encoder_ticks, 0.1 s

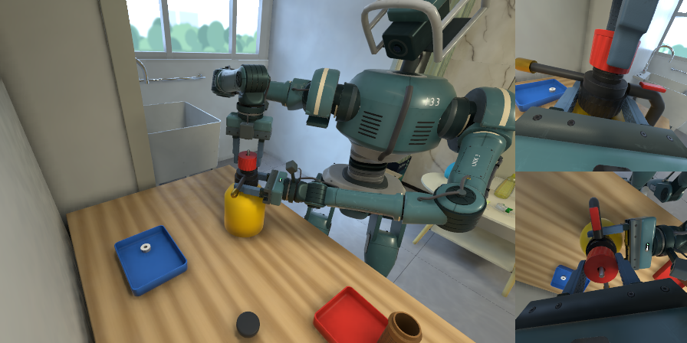R joints 36 91 -20 131 -79 101 -148, 299 -358 233, 0 0 -100, -17 99 0, 51. L joints 65 -16 -107 78 -62 -20 -48, 300 -369 165, 9 -100 0, -100 -9 0, 67. Torso joints 433. Base. Camera 851 -161 534, -83 -25 -50, -33 94 7
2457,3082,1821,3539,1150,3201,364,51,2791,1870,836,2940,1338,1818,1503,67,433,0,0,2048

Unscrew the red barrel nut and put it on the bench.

2461,3078,1827,3537,1155,3210,189,41,2792,1870,835,2940,1340,1818,1502,57,433,0,0,2048
